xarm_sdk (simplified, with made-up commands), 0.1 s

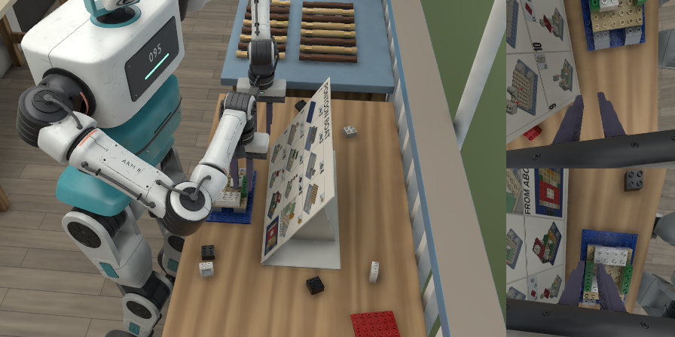R 312 56 80, 0 0 -100, -97 -24 0, 23. L 280 271 82, 0 0 -100, -96 -29 0, 27. Base. Camera 692 -783 1067, -27 65 -71, 93 37 -1
right.set_servo_cartesian([311.8, 56.4, 79.7, -179.9, -0.1, -76.1])
right.set_gripper_position(156)
left.set_servo_cartesian([280.2, 271.0, 82.5, -179.9, -0.2, -72.9])
left.set_gripper_position(183)
base.move(0.0, 0.0, 0.0)

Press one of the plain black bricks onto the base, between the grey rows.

right.set_servo_cartesian([323.8, 16.0, 88.7, -179.9, -0.1, -88.6])
right.set_gripper_position(236)
left.set_servo_cartesian([282.0, 231.8, 81.5, -179.9, -0.2, -72.4])
left.set_gripper_position(229)
base.move(-0.3, 0.0, 0.0)
